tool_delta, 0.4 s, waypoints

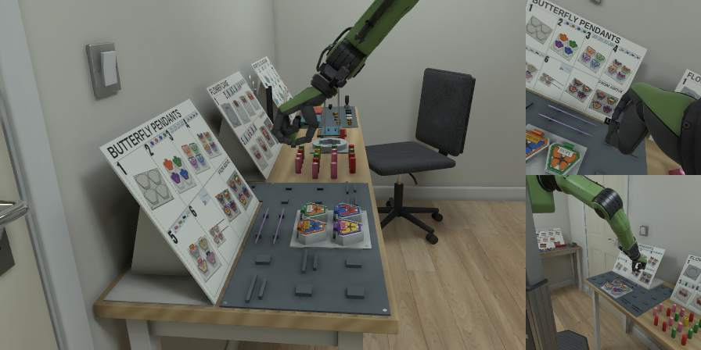R 52 270 972, -10 98 -18, -98 -6 21, 1, tips 18 34 107, 19 55 108, 7 45 62, -10 42 56. Base. Camera 421, -2 32 95, 100 6 0

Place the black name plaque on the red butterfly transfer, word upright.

R523429560504497505499t500504498i501495498m500500500r500501500 B500500500
